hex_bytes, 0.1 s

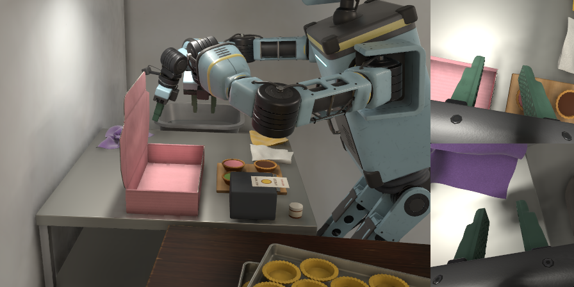R -187 503 1623, -30 94 15, 13 -11 99, 33. L -21 398 1368, 1 87 50, 100 1 -3, 41. Base. Camera 580, 1 35 94, 100 -3 0

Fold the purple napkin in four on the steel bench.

81F7E48437E28178E7B2E800800800800800800A15800800800
